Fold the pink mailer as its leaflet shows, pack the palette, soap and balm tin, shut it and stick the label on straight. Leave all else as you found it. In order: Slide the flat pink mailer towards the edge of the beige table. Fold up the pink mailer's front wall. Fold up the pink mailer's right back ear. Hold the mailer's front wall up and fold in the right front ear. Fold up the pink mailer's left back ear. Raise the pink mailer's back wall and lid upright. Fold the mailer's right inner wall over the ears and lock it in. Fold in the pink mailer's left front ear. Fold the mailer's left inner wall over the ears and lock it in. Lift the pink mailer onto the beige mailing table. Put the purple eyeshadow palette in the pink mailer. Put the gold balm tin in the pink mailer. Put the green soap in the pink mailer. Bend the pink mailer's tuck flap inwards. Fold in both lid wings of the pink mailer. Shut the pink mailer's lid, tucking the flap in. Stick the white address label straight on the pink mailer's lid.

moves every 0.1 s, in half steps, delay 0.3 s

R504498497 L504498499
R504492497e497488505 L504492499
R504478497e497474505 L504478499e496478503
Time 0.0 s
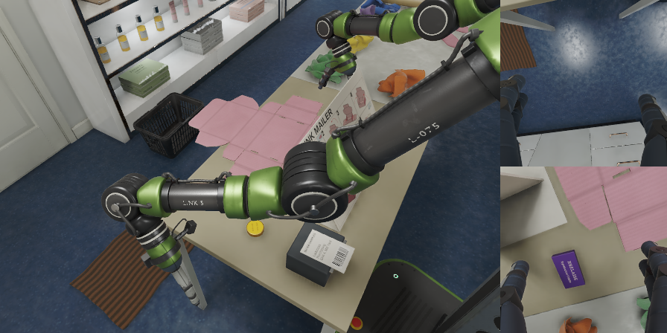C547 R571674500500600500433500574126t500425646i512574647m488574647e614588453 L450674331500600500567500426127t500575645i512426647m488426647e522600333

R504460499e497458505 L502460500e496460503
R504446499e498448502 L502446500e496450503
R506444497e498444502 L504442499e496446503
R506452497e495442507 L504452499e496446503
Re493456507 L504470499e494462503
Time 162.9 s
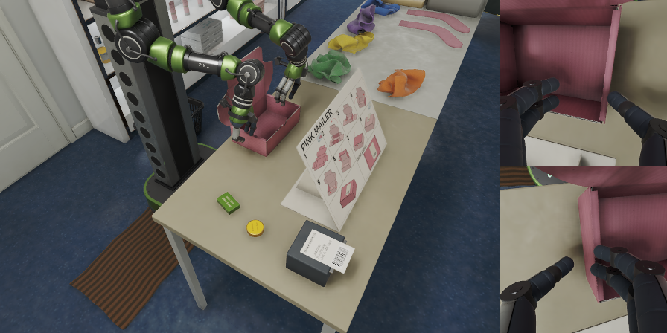C547 R489684460502596527557476579019t500480645i512519646m488512644e417607480 L524679502473595487557527577057t500537646i512464646m488464647e474605560

R506504497500500502500t500499500i500502502m500526511
R508506497500500502500i500502503m500530512
R508506499m500533511
Rm500530508
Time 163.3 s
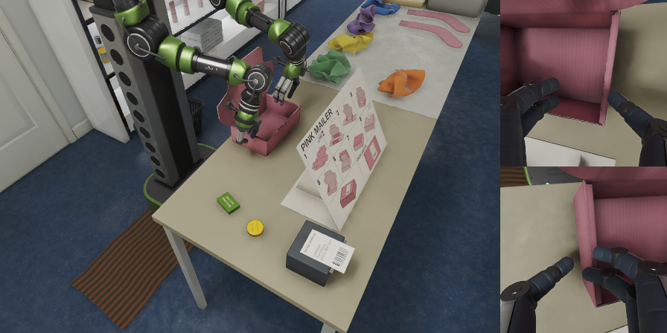C547 R490686460499595531557475578015t500480645i512519645m488505639e422605478 L524679503473595487557527577057t500537646i512464646m488464647e474605560

Ri500495499m500530507
Ri500493499m500531506
R503508508i500492498m500531505
R503496508i500490497m500532505
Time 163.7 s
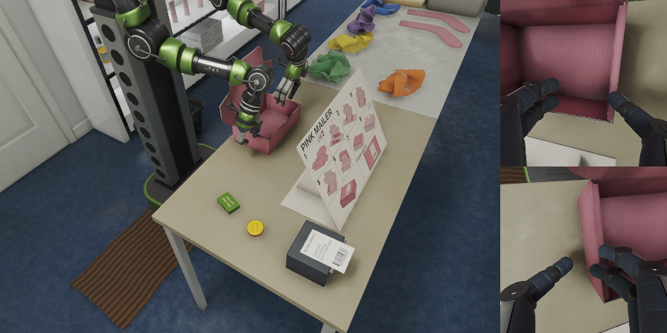C547 R491685458499595532557474578024t500479645i512526649m488514646e422606478 L525679502473595487557527577057t500537646i512464646m488464647e475605560

R505484509i500489497m500533505
R513480520499494504500i500484495m500529503
R525484529499490504500i500481494
R522492527499490504500i500498499m500488497
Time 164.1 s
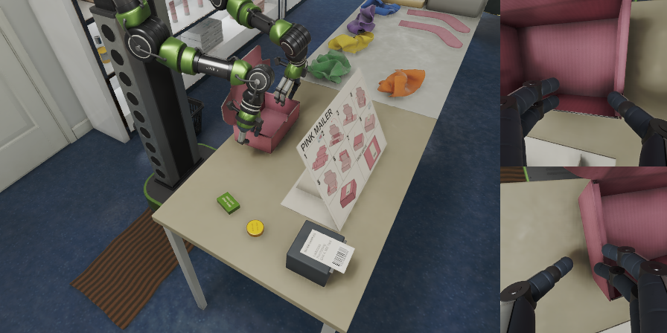C547 R492685459500595532557474578031t500479645i512531650m488522649e422606478 L525679502473595487557527578057t500537646i512464646m488464647e474605560

R513498516i500504501m500477496
Rm500477496
Ri500503501
Rm500494499
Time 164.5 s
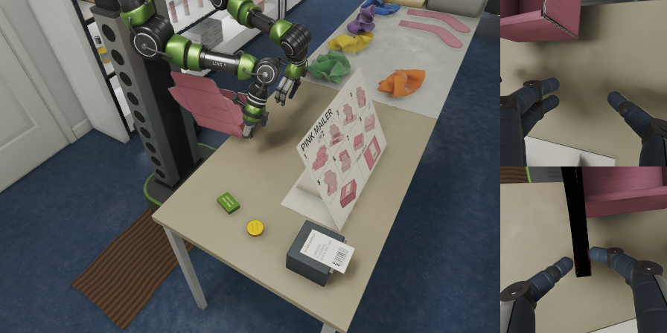C547 R495683463496595531554476581031t500479645i512515645m488538650e425605479 L525679502473595487557527577057t500537646i512464646m488464647e474606560

hold
hold
hold
hold
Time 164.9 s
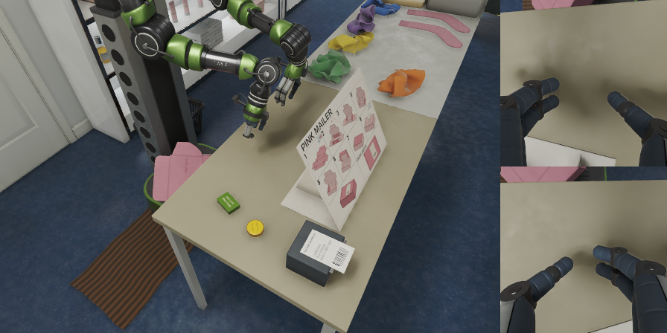C547 R495683463495595531554477581024t500479645i512519646m488521647e426605479 L525679502472595487557527577057t500537646i512464646m488464647e474605560

hold
hold
hold
R463496512509492503500t500495500i500506500m500505500 L481498531501504508500
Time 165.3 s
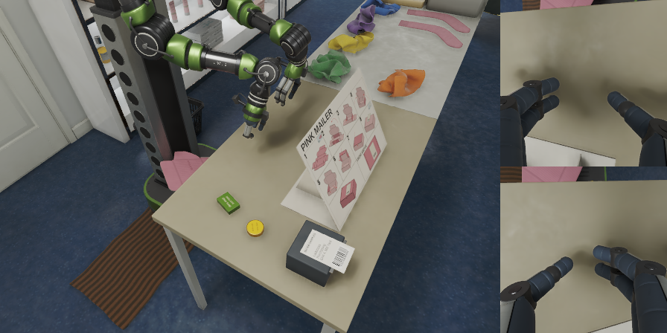C547 R495683463495595531554477581024t500479645i512519646m488520647e426605479 L525679502473595487557527577057t500537646i512464646m488464647e474605560

R427492523519484507500t500486500i500514500m500514500 L463498562502510516500
R388488536530476510500t500483500i500518500m500517500 L446498595502514526500
R373484542534472511500 L438496609503518530500
R365482545538470510500 L433494618503518532500
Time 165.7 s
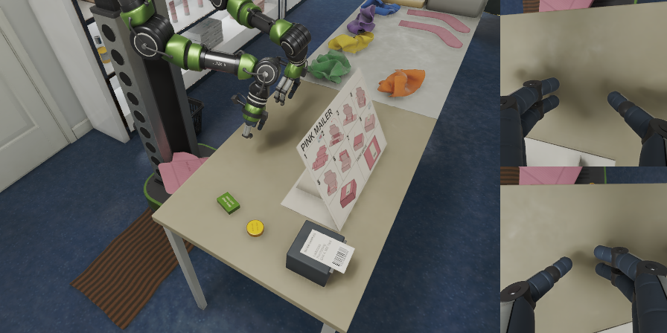C547 R491683464493594535551474582034t500474645i512525646m488525647e422606480 L523679506469594488558529577057t500537646i512464646m488464647e473606563

R367484545538470510500i500503500 L433496620503520532500
R377486539534472511500 L433496618501520532500
R394488535530476510500 L435498615503520532500
R431490523519484507500 L441498604503516530500
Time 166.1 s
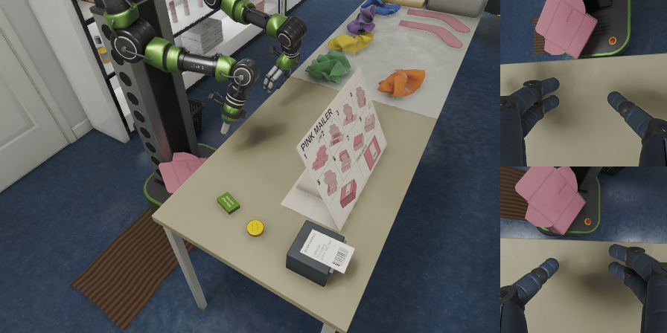C547 R472680471482585549541462583059t500462645i512537646m488537647e410608482 L513678523454588493559537572057t500537646i512464646m488464647e467608570

R465496511 L449498589502514526500
R490498504 L466498558
L482500529501506508500
hold
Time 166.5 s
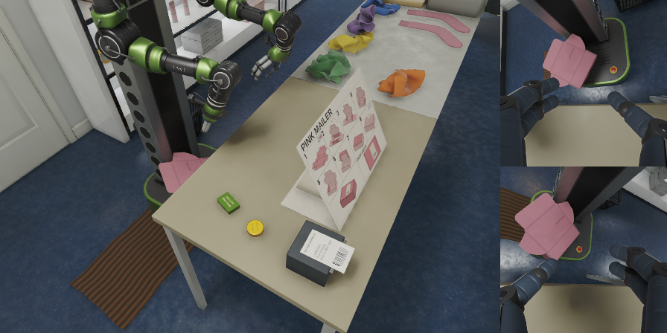C547 R455678477471576559533450580059t500461645i512538646m488537647e398609486 L502678542438579499559547566057t500537646i512464646m488464647e458609579

L498500502
hold
R492500499502502500500t500504500i500496500m500496500 L495498507498498502500
R459506494516510498500t500505500i500495500m500495500 L479502536489490508500
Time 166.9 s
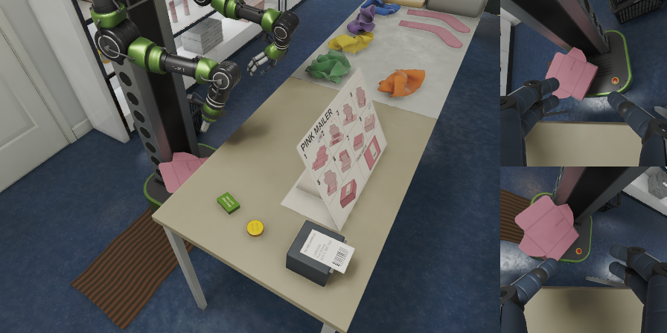C547 R455678477470575559533450580059t500461645i512538646m488537647e397609486 L499678547434575502558550564057t500537646i512464646m488464647e455608581

R421512486531520493500t500505500i500495500m500495500 L462506571478482516500
R383516478547530491500t500505500i500495500m500495500 L443510602467474523500
R365518476553536488500t500502500i500498500m500498500 L435512617461472524500
R359518477555538487500t500506499i500496499m500495499 L431512618461470524500
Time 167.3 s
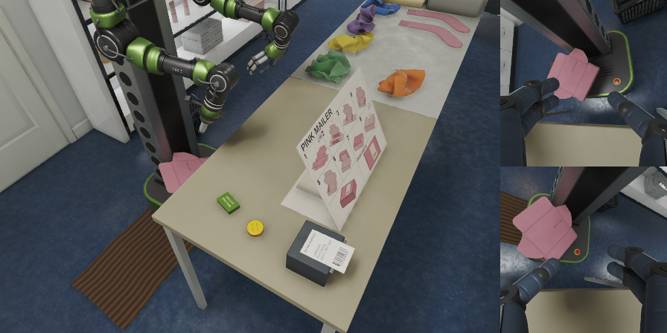C547 R452678476472573563535446577053t500465645i512535646m488534647e396609486 L498678550432573498555554564057t500537646i512464646m488464647e454608581

R361520481552536486500t500502500i500499500m500498500 L433512616463470524500
R365520480552536486500t500501500i500499500m500499500 L437512605465472522500
R366518482550534486500 L442510596469476519500
R366518482550534484500 L456508571476484514500
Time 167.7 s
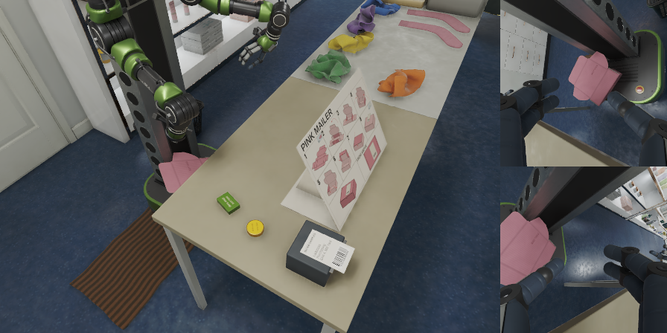C547 R427681472496547588544422544043t500470645i512530646m488529646e392608496 L485680571425557467533576556057t500537646i512464646m488464647e440607578

R360516485550534484500 L474504542487492508500
R364514487546534485500
R375510489542530485500
R404506493531522489500
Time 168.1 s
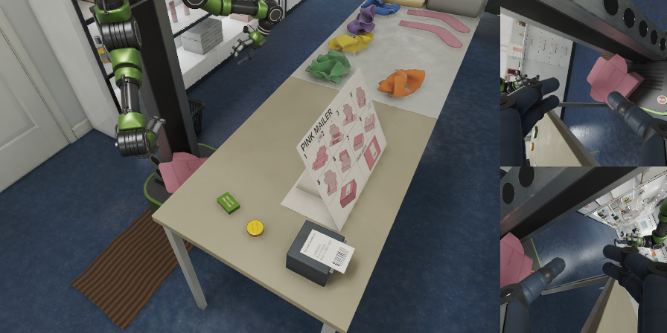C547 R405684469520518596541409509043t500470645i512531646m488530646e399609488 L478681583426543449519587546057t500537646i512464646m488464647e443607571

R443502495517512493500
hold
hold
hold
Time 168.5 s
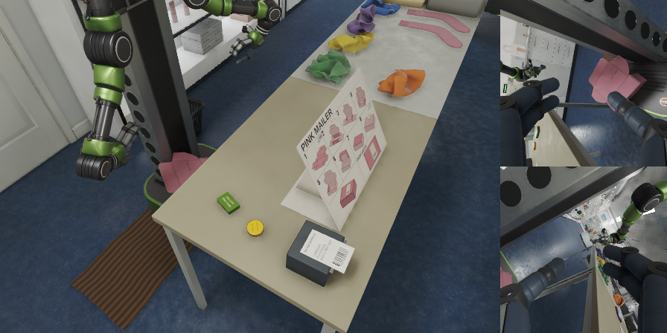C547 R388685468536496593533407483043t500470645i512531646m488530646e393607468 L477681583425543450519587546057t500537646i512464646m488464647e444607571

hold
hold
hold
R498504500 L500504500
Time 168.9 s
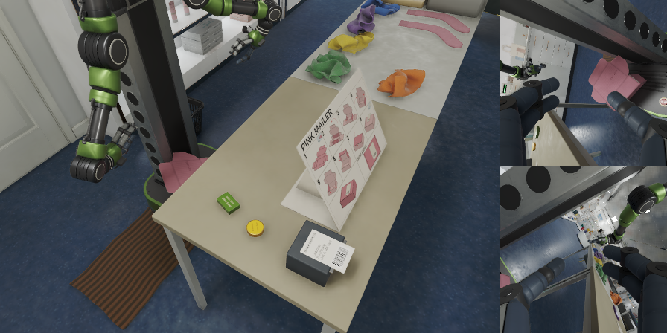C547 R388685468536496593533407483043t500470645i512531646m488530646e393607467 L477681584425543450519587546057t500537646i512464646m488464647e443607572

R498510502e500508498 L500510502e500510500
R500520502e500520498 L500520502e500520500
R500528500e500532502 L500530502e498532498
R500538500e500542502 L500540500e498540498
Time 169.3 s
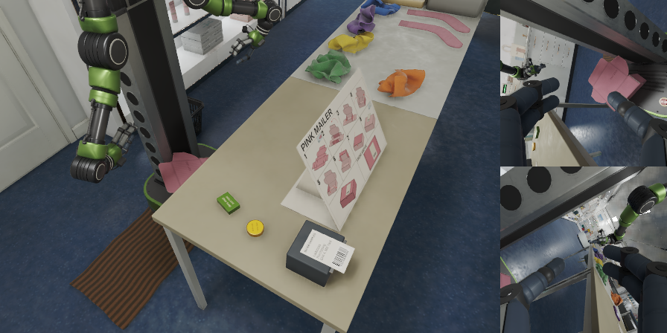C547 R388685468535496593534407483043t500470645i512531646m488530646e393607467 L477681584425543450519587546057t500537646i512464646m488464647e444607572

R500548500e500548500 L500548500e500548500
R498556502e497552492 L498556500e500552500
R498564500e493548481 L498564502e504554501
R498560500e496550486 L498560502e502552502
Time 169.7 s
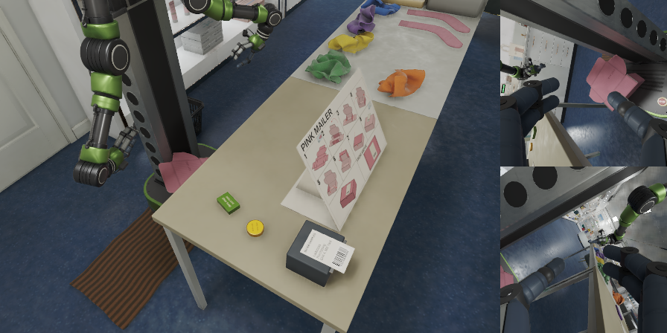C547 R388690468535496593534407483043t500470645i512531646m488530646e393611467 L477687584425543450519587546057t500537646i512464646m488464647e444611572

R500558500e496550490 L500558502e502554502
R500554502e500552500 L500554502e500552500
R500554502e500552500 L500554502e500552500
R500550502e503554504 L500550500e498552500
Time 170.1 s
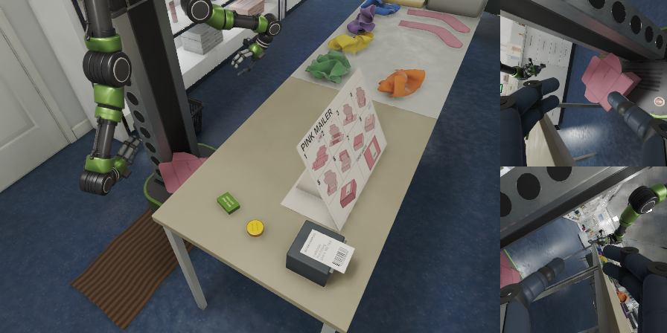C547 R388701468535496593534407483043t500470645i512531646m488530646e392619464 L477697584425543450519587546057t500537646i512464646m488464647e444620572

R500550500e500554502 L500550500e498552500
R500552500e500552500 L500552500e500552500
R500552500e500552498 L500554502e500552500
R500550502e500552502 L500552502e500552500
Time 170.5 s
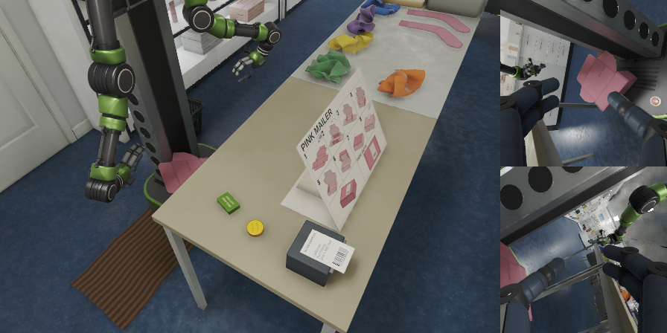C547 R388710468536496593534407483043t500470645i512531646m488530646e392628464 L477706584425543450519587546057t500537646i512464646m488464647e444629572

R500550502e501552504 L500550502e498552498
R498552502e500552500 L498552500e500552500
R498552500e500552498 L498552500e498552500
R498552500e500552500 L498552500e498552500
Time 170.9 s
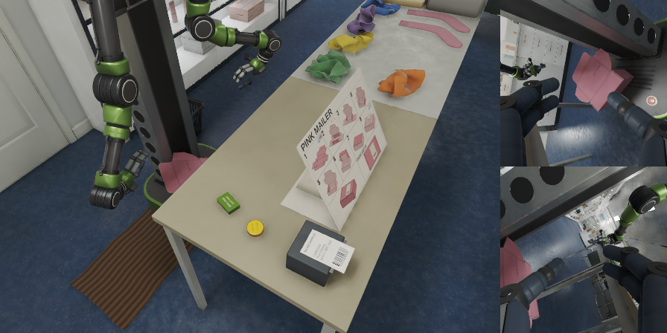C547 R388720468535496593534407483043t500470645i512531646m488530646e392639464 L477716584425543450519587546057t500537646i512464646m488464647e444640572

R500550500e503554504 L500550502e498552500
R500552502e500554500 L500552502e500554500
R500552502e500554502 L500552502e500552500
R500554502e499552496 L500554500e500552500
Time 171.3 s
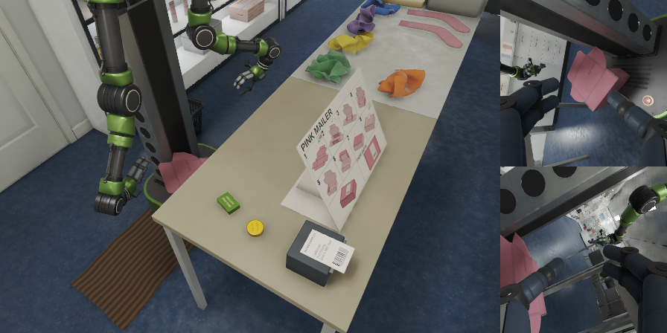C547 R388728468536496593534407483043t500470645i512531646m488530646e392646464 L477724584425543450519587546057t500537646i512464646m488464647e444647572

R500552500e500552500 L500552500e500552500
R500552500e500552498 L500552500e500552500
R500548500e503554504 L500550502e498552498
R500550500e503554504 L500550502e498552498
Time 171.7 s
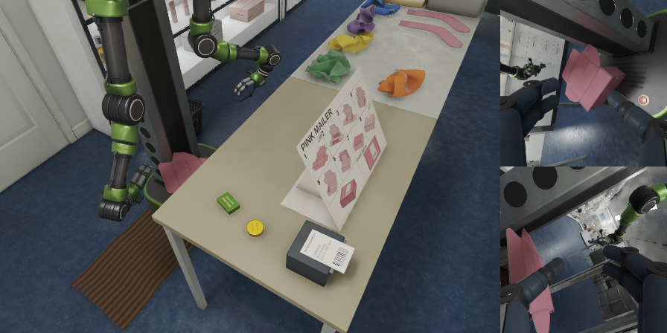C547 R388737468536496593534407483043t500470645i512531646m488530646e392655464 L477733584425543450519587546057t500537646i512464646m488464647e444656572

R498552500e500554502 L500552502e500554500
R498552502e500554502 L498552500e498554498
R498552502e500554500 L498552500e500552500
R500550502e500552502 L500552500e498552500
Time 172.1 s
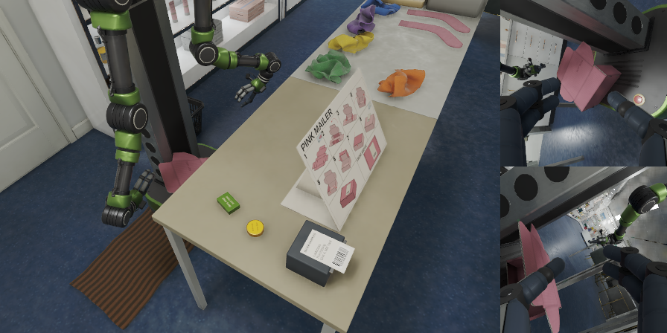C547 R388745468535496593534407483043t500470645i512531646m488530646e392664464 L477741584425543450519587546057t500537646i512464646m488464647e444665572

R500552500e500552500 L500552502e500552500
R500552500e500554500 L500552502e500554500
R500552500e502554502 L500552502e498554498
R500546500e504556510 L500548500e498554498
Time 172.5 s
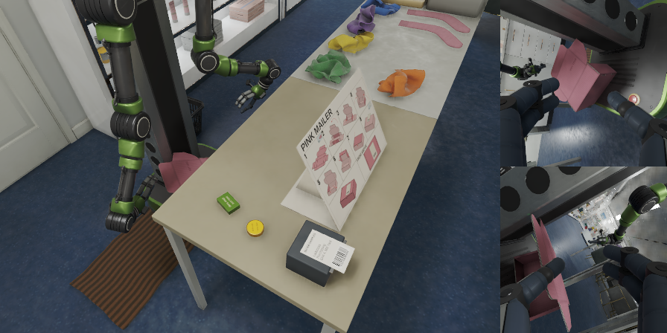C547 R388754468536496593534407483043t500470645i512531646m488530646e392673464 L477750584425543450519587546057t500537646i512464646m488464647e444674572

R500540502e507558519 L500540500e495552497
R500530502e506546515 L500532500e496540499
R500522502e503530508 L498522500e498528498
hold
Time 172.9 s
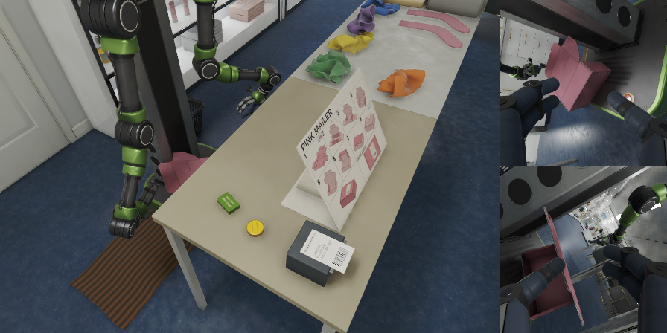C547 R388763468536496593534407483043t500470645i512531646m488530646e392682465 L477759584425543450519587546057t500537646i512464646m488464647e444683572

hold
hold
hold
R507514517489496496500t500504500i500493500m500495500 L500502502
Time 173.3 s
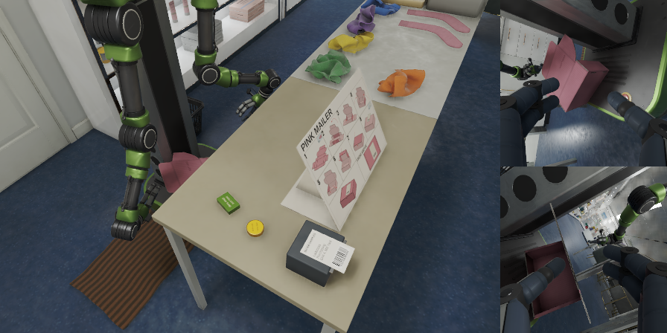C547 R388766468535496593534407483043t500470645i512531646m488530646e393688467 L477762584425543450519587546057t500537646i512464646m488464647e443689572

R513524532479494493500i500490500
R519532544474494490500t500504500i500496500m500495500
R521528543476494492500t500504500i500496500m500495500
R522522539485496494500t500504500i500498500m500496500
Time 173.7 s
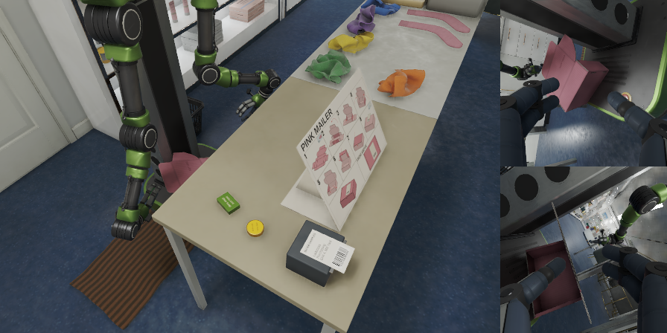C547 R388767469534498594533407486039t500471645i512528646m488528647e393688468 L477762584425543450519587546057t500537646i512464646m488464647e444689572

R522518535m500498500 L500500500
R521514531t500512496i500490497m500491497
R521514529t500503499i500498499m500497499
R523512531t500510497i500492498m500491498
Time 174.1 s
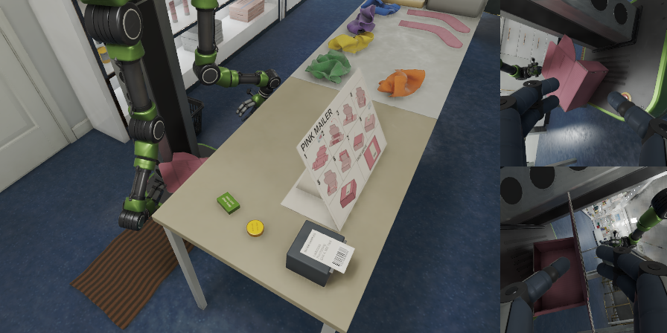C547 R392772476532508595529404499029t500476645i512522646m488522646e398690480 L477763584425543450519587546057t500537646i512464646m488464647e444689572

R521512529t500495503i500504502m500504502
R516508522m500504502
hold
Rt500497500
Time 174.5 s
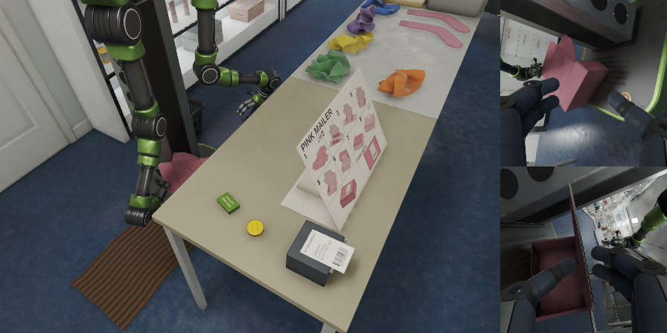C547 R395774481531509595529404499014t500484643i512516645m488516645e399690484 L477763584425543450519587546057t500537646i512464646m488464647e444689572

Rt500499500
hold
Rt500504500i500496500m500495500
Rt500505500i500495500
Rt500505500i500495500m500494500
Rt500505500i500495500m500494500
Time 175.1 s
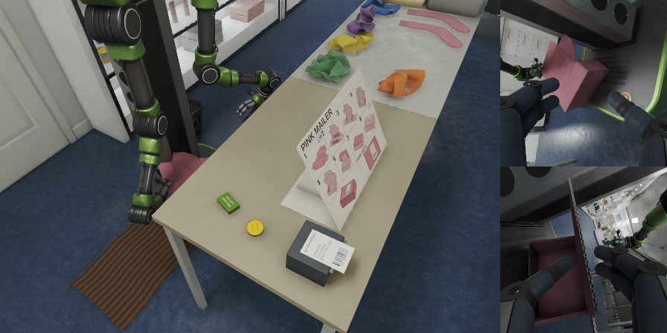C547 R397775483532509595529404499026t500478646i512521647m488521647e400690486 L477763584425543450519587546057t500537646i512464646m488464647e444689572

Rt500505500i500495500m500494500
Rt500505500i500495500m500494500
Rt500505500i500495500m500494500
Rt500505500i500495500m500494500
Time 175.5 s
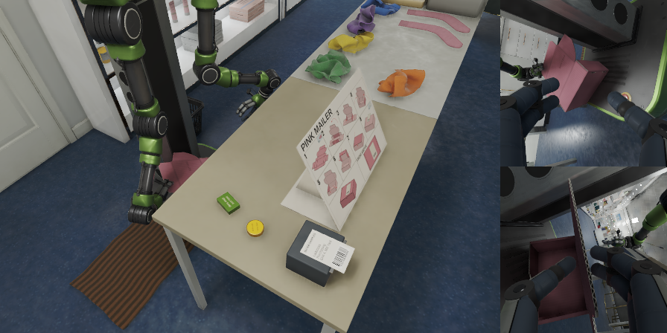C547 R397775483532509594529404499015t500483646i512516647m488515647e400690486 L477763584425543450519587546057t500537646i512464646m488464647e444689572

Rt500505500i500495500m500494500
Rt500501500i500494500m500498500
Rt500507497i500496498m500493497
Rt500519489i500487493m500484491
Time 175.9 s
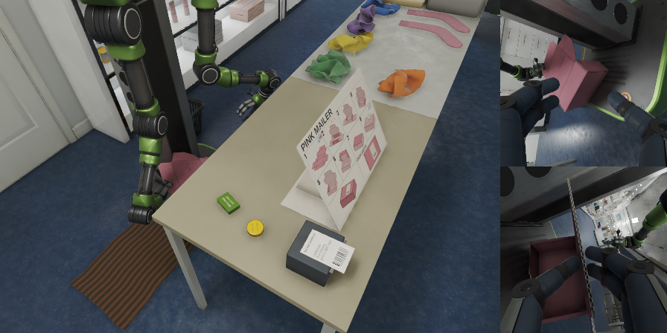C547 R397775483532509594529404499003t500489646i512510647m488508647e400690486 L477763584425543450519587546057t500537646i512464646m488464647e444689572

Rt500529481i500480488m500476486
Rt500530480i500478487m500474485
Rm500474485
hold
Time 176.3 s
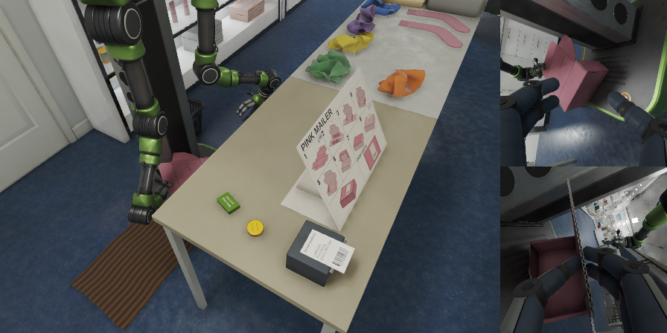C547 R397775483532509594529404499000t500491645i512506646m488506647e400690486 L477763584425543450519587546057t500537646i512464646m488464647e444689572

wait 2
R522486501497498507500
R547472503494496513500
R568462506493494517500
R574460509493494519500
R576462508493494519500
